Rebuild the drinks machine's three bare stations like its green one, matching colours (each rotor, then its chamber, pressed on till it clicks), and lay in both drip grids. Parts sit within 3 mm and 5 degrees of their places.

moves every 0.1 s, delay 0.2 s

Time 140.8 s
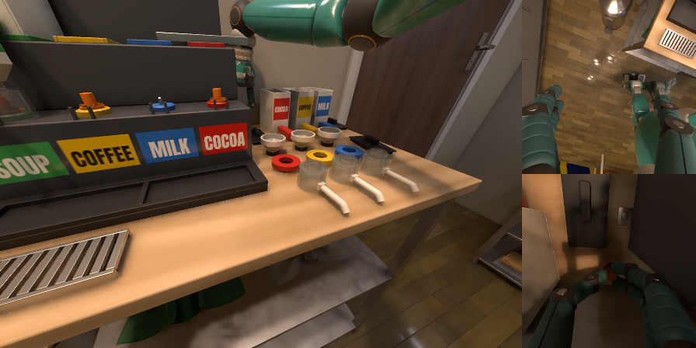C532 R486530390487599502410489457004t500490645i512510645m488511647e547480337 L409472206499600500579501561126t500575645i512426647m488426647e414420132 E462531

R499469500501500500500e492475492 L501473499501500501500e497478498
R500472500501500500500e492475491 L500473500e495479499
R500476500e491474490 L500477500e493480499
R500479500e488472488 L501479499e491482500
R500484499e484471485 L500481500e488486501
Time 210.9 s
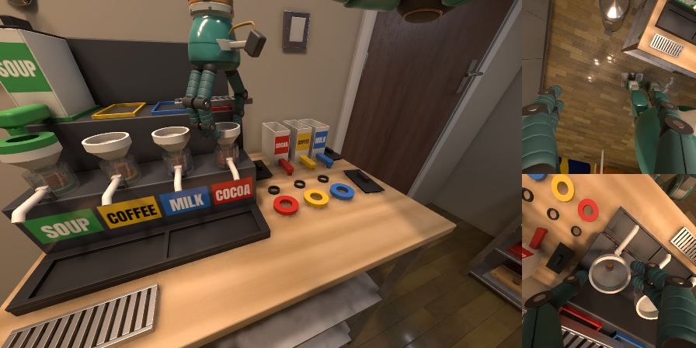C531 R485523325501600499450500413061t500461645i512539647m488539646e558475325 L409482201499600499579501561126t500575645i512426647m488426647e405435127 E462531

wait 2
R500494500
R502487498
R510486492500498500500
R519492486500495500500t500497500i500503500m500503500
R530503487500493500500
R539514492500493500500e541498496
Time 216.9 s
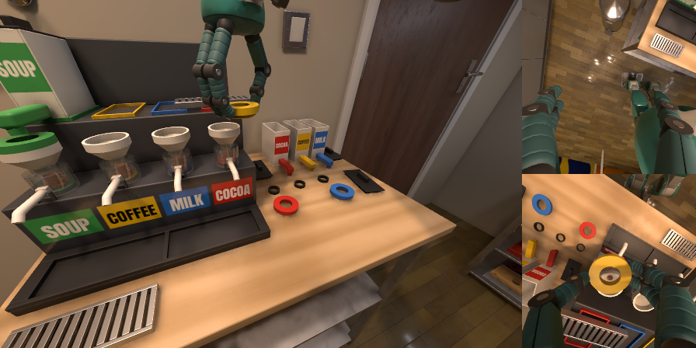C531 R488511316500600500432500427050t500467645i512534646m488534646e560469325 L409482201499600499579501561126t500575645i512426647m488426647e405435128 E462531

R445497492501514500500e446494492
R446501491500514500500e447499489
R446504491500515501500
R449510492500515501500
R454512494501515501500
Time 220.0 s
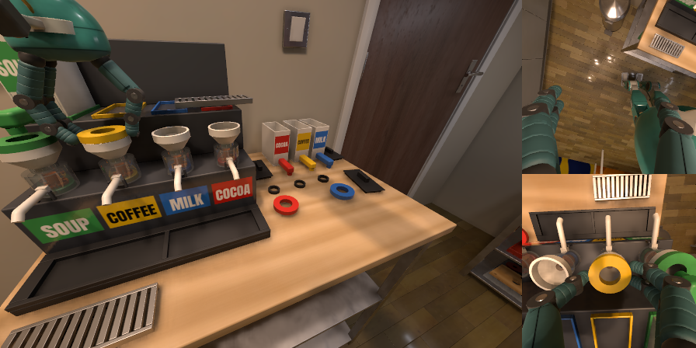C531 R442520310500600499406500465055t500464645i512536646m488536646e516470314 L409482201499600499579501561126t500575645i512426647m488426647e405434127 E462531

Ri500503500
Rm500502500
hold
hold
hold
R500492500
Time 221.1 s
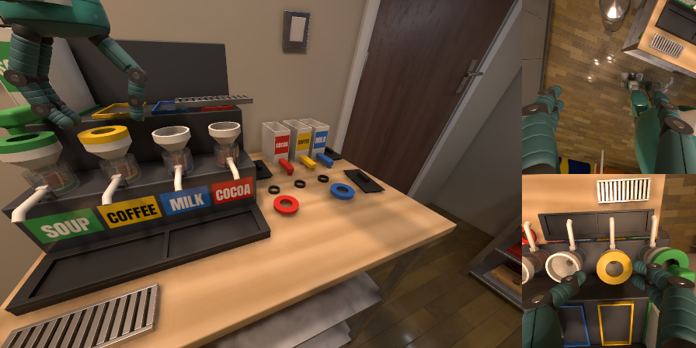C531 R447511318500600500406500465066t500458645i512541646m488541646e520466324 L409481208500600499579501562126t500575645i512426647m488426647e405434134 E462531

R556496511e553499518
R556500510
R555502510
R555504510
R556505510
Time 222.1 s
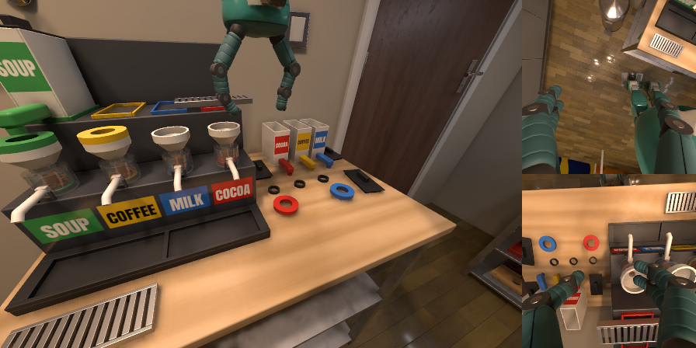C531 R505515321500600500406500465070t500456645i512543646m488543646e579465322 L409482201500600500579501561126t500575645i512426647m488426647e405434127 E462531

R543535513
R542537512
R541537512
R541537512
R541537512
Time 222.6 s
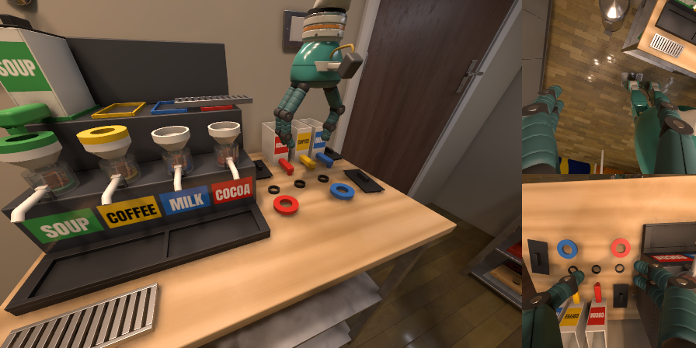C531 R529533328500600499406500465070t500456645i512543646m488543646e601462313 L409482201500600499579501561126t500575645i512426647m488426647e405434127 E462531

R540537511
R538536512501501500500
R535533510
R528525508
R519517505
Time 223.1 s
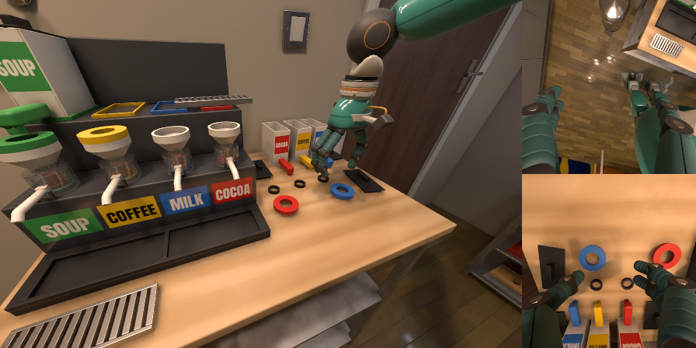C531 R548551333500600500406500466070t500456645i512543646m488543646e609460307 L409482201499600499579501561126t500575645i512426647m488426647e405434127 E462531

R509508503
hold
hold
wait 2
R499507500
R499514500
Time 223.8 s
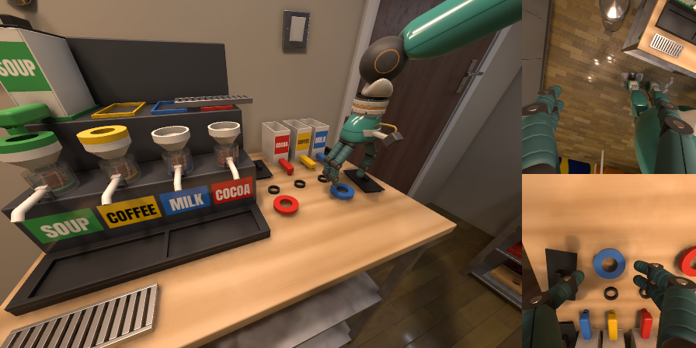C531 R555557335500600500406500466070t500456645i512543646m488543646e611460305 L409482201499600499579501561126t500575645i512426647m488426647e405434127 E462531

R500518500
R500518500
R500517500
R500514500
R500507500
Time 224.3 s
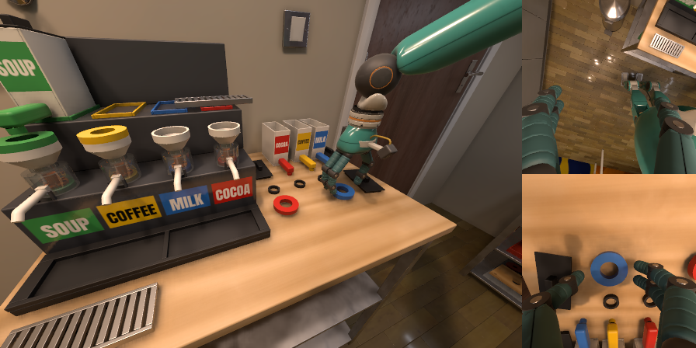C531 R555565335500600500406500466070t500456645i512543646m488543646e610466307 L409482201499600499579501561126t500575645i512426647m488426647e405434127 E462531

R500502500
hold
Rt500505500i500496500m500496500
Rt500512500i500488500m500488500
Rt500512500i500488500m500488500
Rt500502500i500498500m500498500
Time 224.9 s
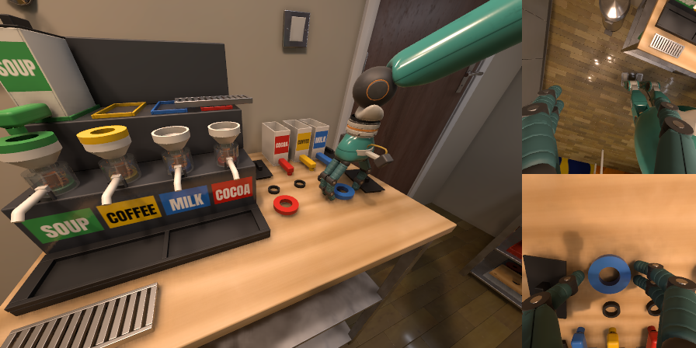C531 R555567335500600500406500466066t500458645i512541646m488541646e610467307 L409482201499600499579501561126t500575645i512426647m488426647e405434127 E462531

Rt500509499i500494499m500494499
Rt500519495i500487497m500487497
Rt500525493i500482496m500482496
Rt500523493m500482496
Rt500524493i500480496m500480496
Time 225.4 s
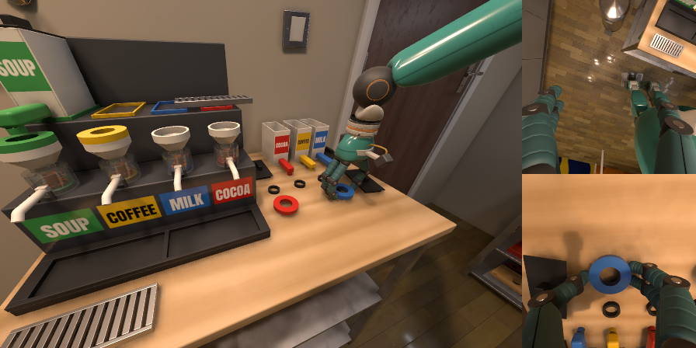C531 R555567335500600500406500466051t500466645i512534646m488535646e610467307 L409482201499600499579501561126t500575645i512426647m488426647e405434127 E462531

hold
hold
R495492499
R489483498
R479472495
R470465492
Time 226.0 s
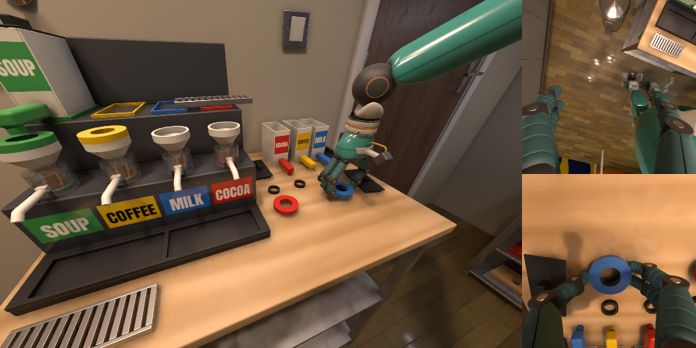C531 R553565340500600500406500466051t500467645i512534646m488535646e610468313 L410483205499600499579501562126t500575645i512426647m488426647e407436131 E462531

R464460491
R462459491e486495510
R463458491
R463457491
R462459490
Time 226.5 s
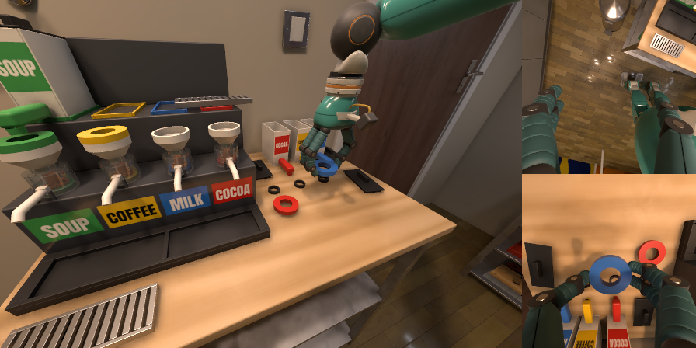C531 R534543331500600501406500466051t500467645i512534646m488534646e603464312 L409482201499600499579501561126t500575645i512426647m488426647e405434127 E462531

R462459491
R461460491
R459462490
R456466490
R454471490
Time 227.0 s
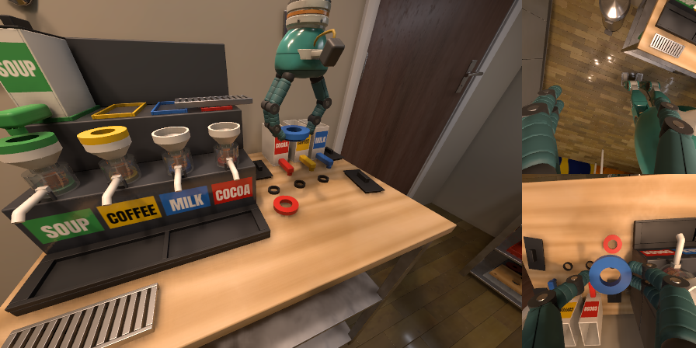C531 R513521325500600500406500466051t500467645i512534646m488534646e587465320 L409482201499600499579501561126t500575645i512426647m488426647e405435127 E462531

R451477490
R448484490e445499508
R445494491e444500504
R444502491
R448509492
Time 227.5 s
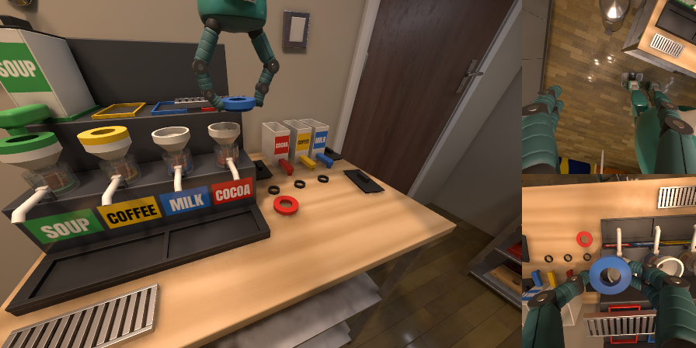C531 R486511320500600500406500466051t500467645i512534646m488534646e559465325 L409482201499600499579501561126t500575645i512426647m488426647e405435127 E462531

R453512493
R464511495
R476509497
R489505499
hold
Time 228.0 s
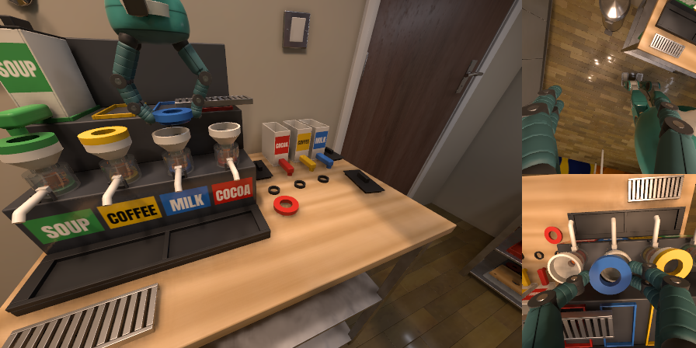C531 R464516317500600500406500466051t500467645i512534646m488534646e538469323 L409482201499600499579501561126t500575645i512426647m488426647e405435127 E462531

hold
hold
hold
R501504499
R501508498
R501509499
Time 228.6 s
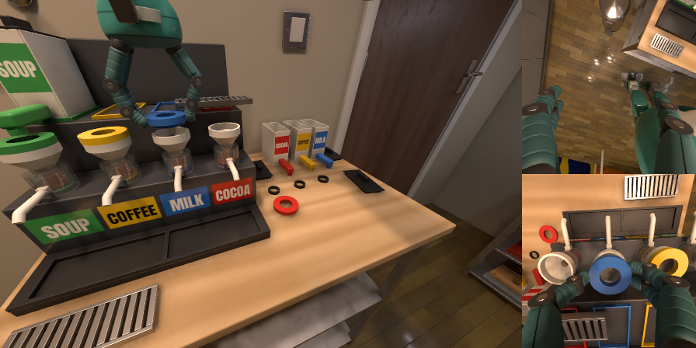C531 R464517317500600500406500466051t500467645i512534646m488534646e537470322 L409482201499600499579501561126t500575645i512426647m488426647e405435127 E462531

R500507499
R500504500
hold
hold
R500500500499500500500
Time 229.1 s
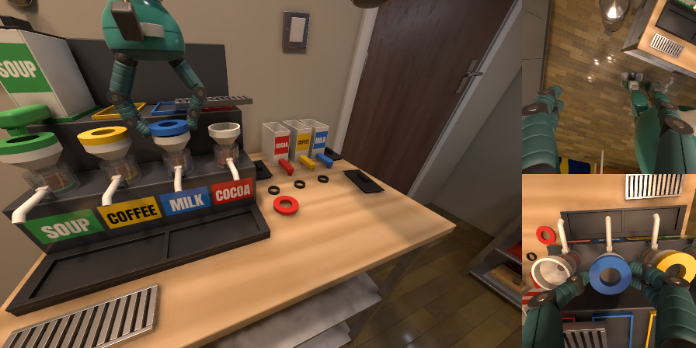C531 R464520317500600500406500466051t500467645i512534646m488534646e537471322 L409482201499600499579501561126t500575645i512426647m488426647e405435127 E462531

hold
hold
R500501500
R500502500t500518496i500485497m500485497
Rt500506499i500495499m500495499
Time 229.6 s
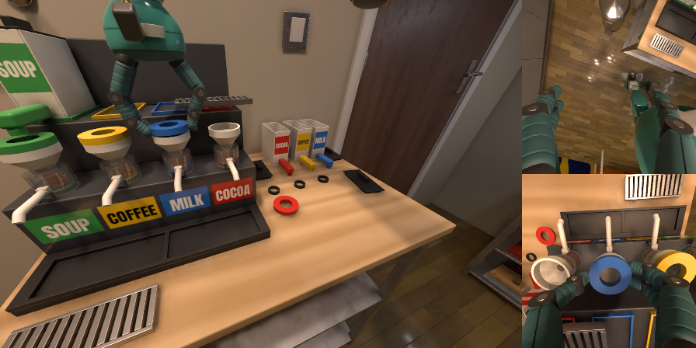C531 R464520317500600499406500466051t500467645i512534646m488534646e537471322 L409482201499600499579501561126t500575645i512426647m488426647e405435127 E462531

Rt500499500i500501500m500501500
Rt500498500i500502500m500502500
Rt500497500i500503500m500503500
Rt500497500i500504500m500504500
Rt500495500i500504500m500505500
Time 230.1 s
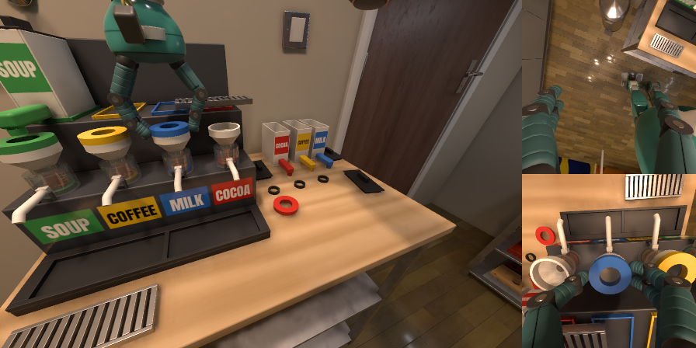C531 R464521317500600499406500466056t500463645i512536646m488537646e537472322 L409482201499600499579501561126t500575645i512426647m488426647e405435127 E462531

Rm500503500
Rm500501500
hold
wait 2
R501493500
R503485499500499500500
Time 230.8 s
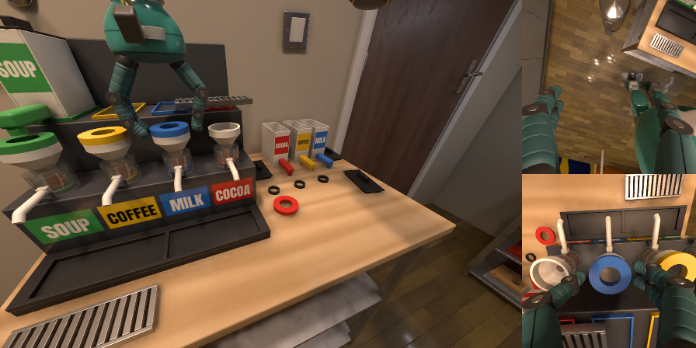C531 R464521317500600499406500466065t500459645i512540646m488540646e537472322 L409482201499600499579501561126t500575645i512426647m488426647e405435127 E462531

R510480499500495500500
R520481498500491500500t500497500i500503500m500502500
R534485496500487500500
R545492495500484500500m500502500
R550505495500484500500
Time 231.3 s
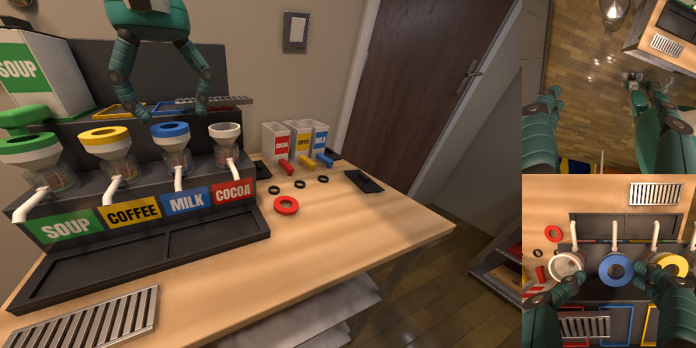C531 R470513316500600499410499457067t500457645i512541646m488541646e545468324 L409482201499600499579501561126t500575645i512426647m488426647e405435127 E462531

R550519498500484500500e551502501
R547528502500484499500
R543533506500483499500
R537538508500484500500
R532542510500486500500
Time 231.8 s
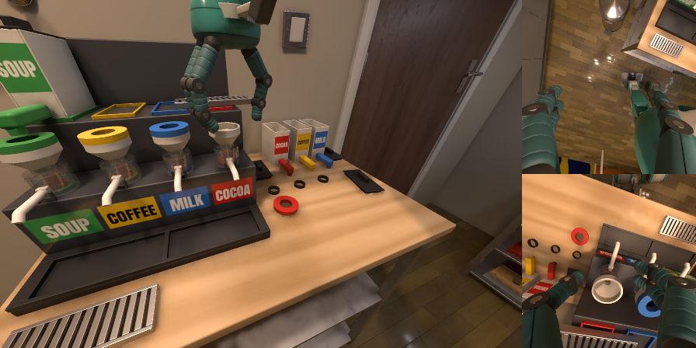C531 R493518315500600500424500435069t500456645i512543646m488542646e567468325 L409482201500600499579501561126t500575645i512426647m488426647e405435127 E462531

R528546511500488500500
R524548510500490500500
R520547509500492500500
R517544508500493500500
R513534506501495500500
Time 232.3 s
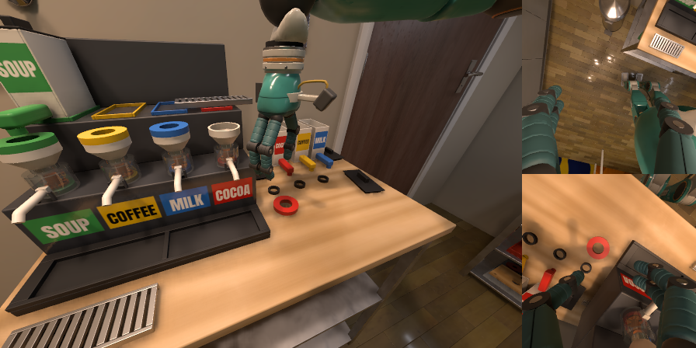C531 R511544320500600499444499417070t500456645i512543646m488542646e586477320 L409482201499600499579501561126t500575645i512426647m488426647e405435127 E462531

R508523504501497500500
R504511502
hold
hold
hold
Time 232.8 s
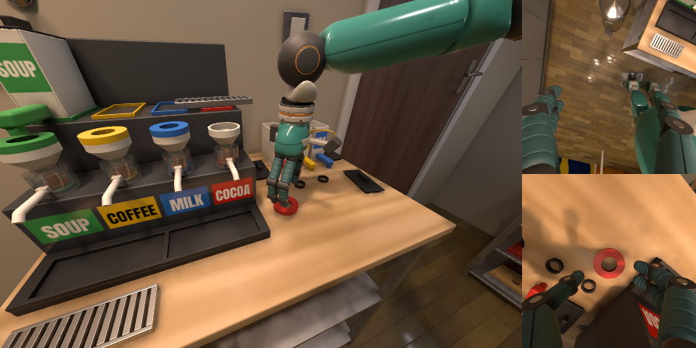C531 R517557322500600500450500413070t500456645i512543646m488542646e589481318 L409482201499600499579501561126t500575645i512426647m488426647e405435127 E462531

hold
R499506500
R499513500
R500519499
R500520499
R500517500
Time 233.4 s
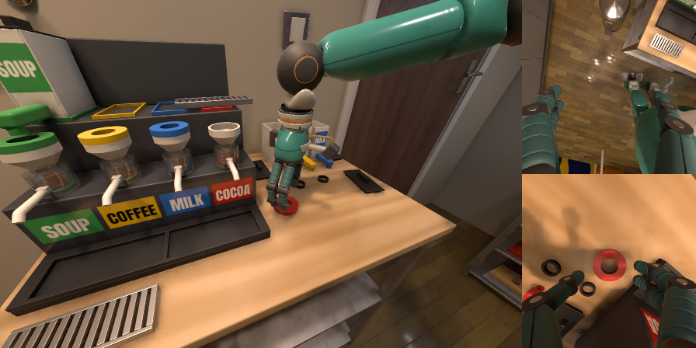C531 R516562322500600500450500414070t500456645i512543646m488542646e588483318 L409482201499600499579501561126t500575645i512426647m488426647e405435128 E462531

R500513501
R499507500
R500503500
R500500500
Rt500505500i500496500m500496500
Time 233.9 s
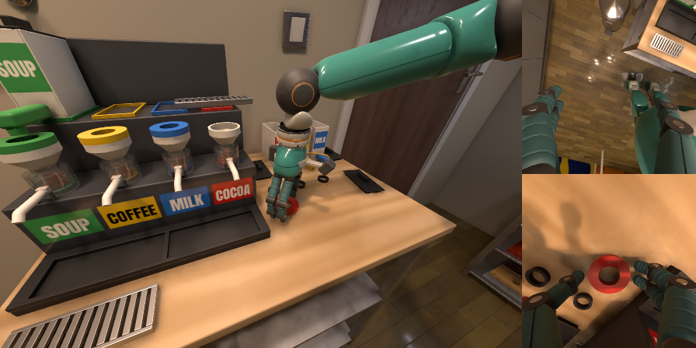C531 R516568322500600500450500413070t500456645i512543646m488542646e587486318 L409482201499600499579501561126t500575645i512426647m488426647e405435127 E462531

Rt500513500i500488500m500488500
Ri500488500m500488500
Rt500502500i500498500m500498500
Rt500509498i500494499m500494499
Rt500519495i500487497m500487497
Rt500524493i500482496m500481496
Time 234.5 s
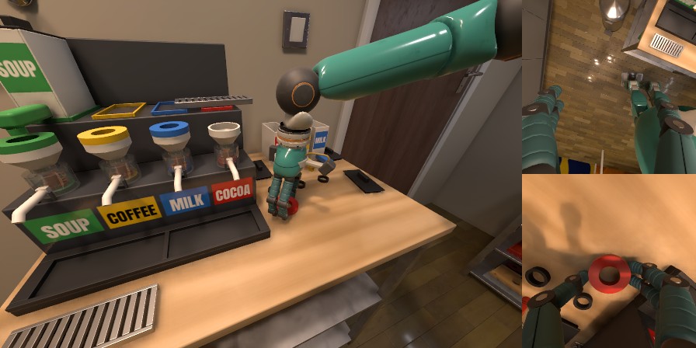C531 R516568322500600500450500413054t500464645i512535647m488535647e587486318 L409482201499600499579501561126t500575645i512426647m488426647e405435127 E462531

Rt500522494
Rt500524494i500480496m500480496
hold
Ri500481496
R500499500
R500491500
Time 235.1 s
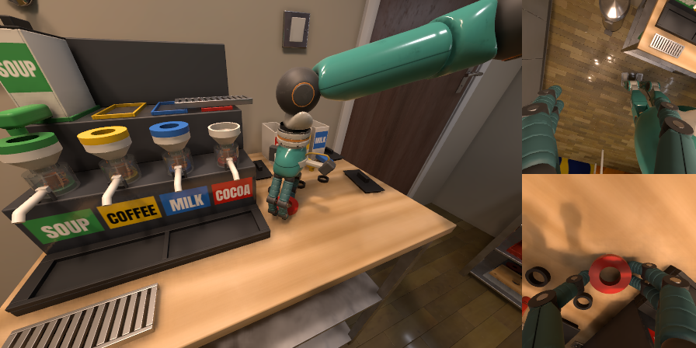C531 R516568322500600500450500413050t500467645i512534646m488534646e587486318 L409482201499600499579501561126t500575645i512426647m488426647e405435127 E462531

R499481500500501500500
R498467499500504500500e501482503
R496457497499508499500e501476504
R494450496499512500500
R492447496500514500500
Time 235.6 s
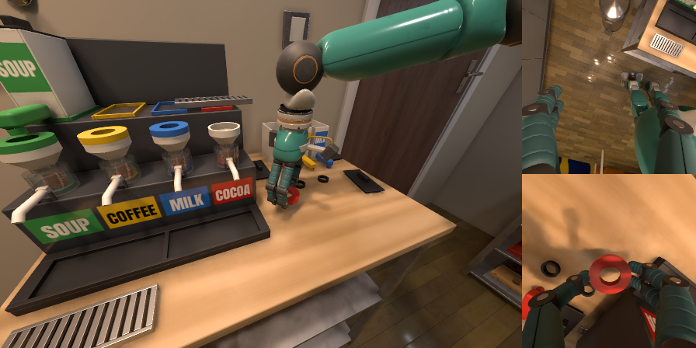C531 R515555322500600500445500417050t500467645i512534646m488534646e588479319 L409482201499600499579501561126t500575645i512426647m488426647e405435127 E462531

R491448496500515500500
R489448497500516500500
R485449498499516499500
R480451500499516499500
R471459504500516500500
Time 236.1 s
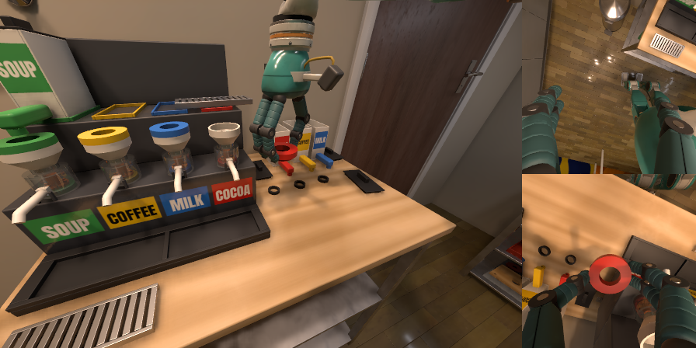C531 R510527320500600500424500436050t500467645i512534646m488534646e584469321 L409482201499600499579501561126t500575645i512426647m488426647e405435128 E462531

R463468507500516500500
R458486508500515500500
R458501508500514500500
R467509507500511500500
R478508504500507500500
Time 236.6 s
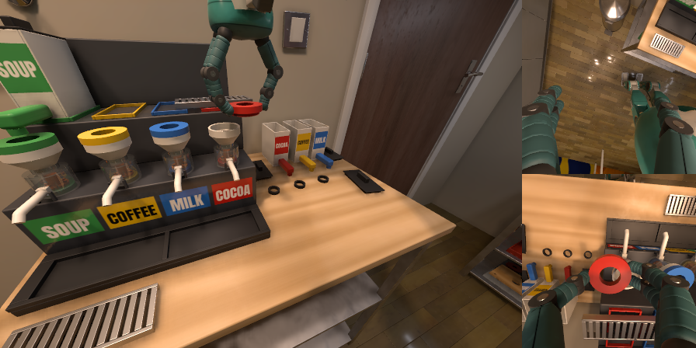C531 R491514324500600500408500460050t500467645i512534646m488534646e564468325 L409482201499600499579501561126t500575645i512426647m488426647e404435128 E462531

R490505502
hold
hold
hold
hold
R500505500500500501500
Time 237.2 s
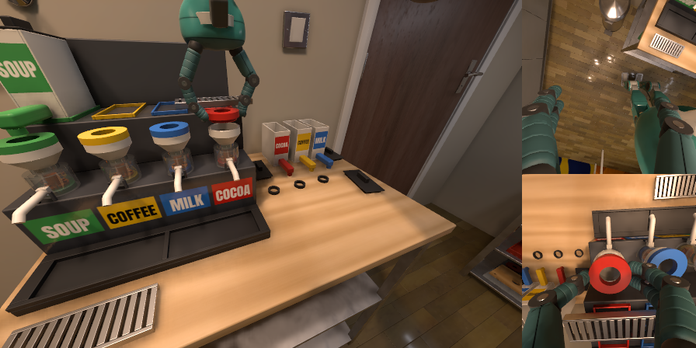C531 R485516325501600500406500466050t500467645i512534646m488534646e558469325 L409482201499600499579501561126t500575645i512426647m488426647e405435127 E462531

R500509500
R500509500
R500507500
hold
hold
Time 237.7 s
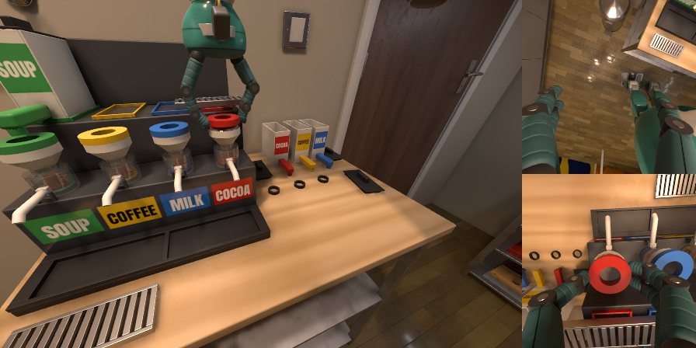C531 R485520325500600500406500466050t500467645i512534646m488534646e559471325 L409482201499600499579501561126t500575645i512426647m488426647e405435127 E462531

R500500500
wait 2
R500501500
R500502500t500518495i500486497m500485497
Rt500506499i500495499m500495499
Rt500499500i500501500m500501500
Rt500498500i500502500m500502500
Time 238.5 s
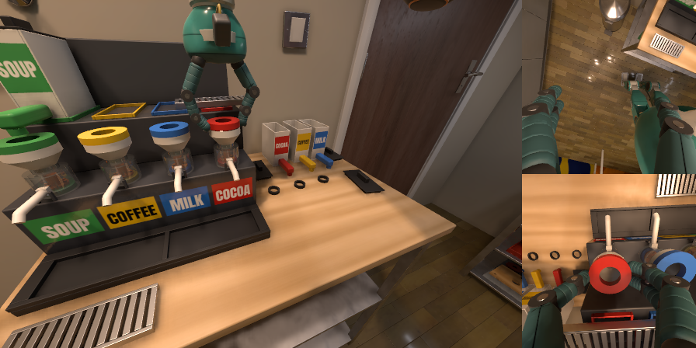C531 R485521325500600500406500466050t500466645i512534646m488534646e559471325 L409482201499600499579501561126t500575645i512426647m488426647e405435127 E462531

Rt500497500i500503500m500503500
Rt500497500i500504500m500504500
Rt500495500i500505500m500505500
Rm500503500
Ri500502500
hold
